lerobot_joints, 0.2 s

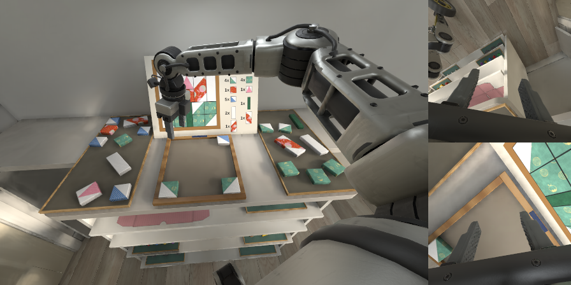R joints 101 26 -104 78 -80 77 9, 536 -113 93, 8 7 -99, 66 -75 0, 60. L joints 70 89 -68 107 99 -85 130, 369 412 91, 7 -18 -98, 93 38 0, 60. Torso joints 331. Base. Head -27 43. Camera 114 -38 410, 65 -34 -68, -46 -89 0
{"right_j1.pos": 100.7, "right_j2.pos": 26.1, "right_j3.pos": -104.0, "right_j4.pos": 78.2, "right_j5.pos": -79.6, "right_j6.pos": 77.1, "right_j7.pos": 9.3, "right_grip.pos": 55, "left_j1.pos": 70.1, "left_j2.pos": 89.0, "left_j3.pos": -67.7, "left_j4.pos": 107.1, "left_j5.pos": 99.0, "left_j6.pos": -85.3, "left_j7.pos": 130.3, "left_grip.pos": 55, "t1.pos": 331.0, "forward.pos": 0.0, "left.pos": 0.0, "turn_left.pos": 0.0, "pan.pos": -27.1, "tilt.pos": 42.7}

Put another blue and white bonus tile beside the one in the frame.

{"right_j1.pos": 100.7, "right_j2.pos": 26.2, "right_j3.pos": -104.0, "right_j4.pos": 78.3, "right_j5.pos": -79.6, "right_j6.pos": 77.1, "right_j7.pos": 9.3, "right_grip.pos": 55, "left_j1.pos": 70.1, "left_j2.pos": 88.8, "left_j3.pos": -67.6, "left_j4.pos": 107.3, "left_j5.pos": 98.9, "left_j6.pos": -85.3, "left_j7.pos": 130.5, "left_grip.pos": 55, "t1.pos": 331.0, "forward.pos": 0.0, "left.pos": 0.0, "turn_left.pos": -3.4, "pan.pos": -27.0, "tilt.pos": 42.7}
